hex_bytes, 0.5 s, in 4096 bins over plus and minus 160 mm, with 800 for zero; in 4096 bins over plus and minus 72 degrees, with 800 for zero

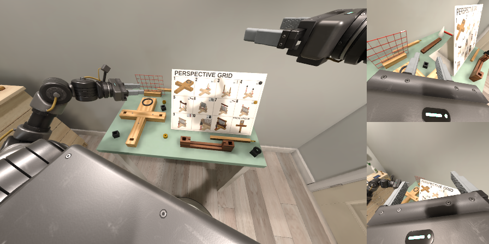R 186 74 319, -50 14 85, 86 -4 51, 110. L -214 356 502, 77 35 53, 55 5 -84, 41. Base. Head 25 50. Camera 1321, 0 77 64, 100 0 0

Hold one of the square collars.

800800800800800800000558857C3E74563A83A9FB800800800800800
